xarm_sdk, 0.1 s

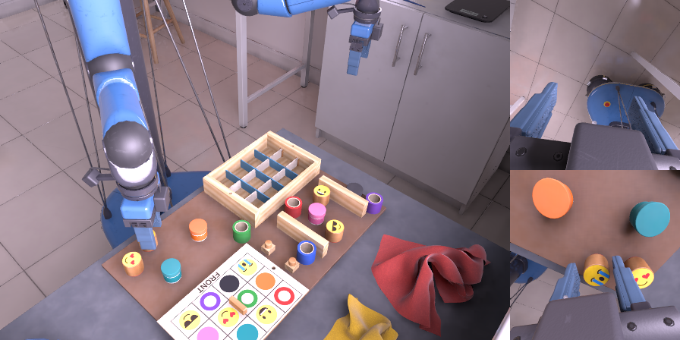R 286 -420 809, 0 0 -100, 41 -91 0, 44. L 481 300 855, 0 0 -100, 0 -100 0, 94. Base. Camera 702 -821 1490, -31 65 -69, 90 43 0
right.set_servo_cartesian([286.0, -419.9, 809.4, -179.8, 0.1, 24.2])
right.set_gripper_position(400)
left.set_servo_cartesian([480.7, 300.2, 855.1, -180.0, 0.0, 0.0])
left.set_gripper_position(850)
base.move(0.0, 0.0, 0.0)

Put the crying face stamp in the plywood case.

right.set_servo_cartesian([286.1, -419.9, 805.1, -179.8, 0.1, 24.1])
left.set_servo_cartesian([480.7, 300.3, 855.1, -180.0, 0.0, 0.0])
base.move(0.0, -0.1, 0.0)
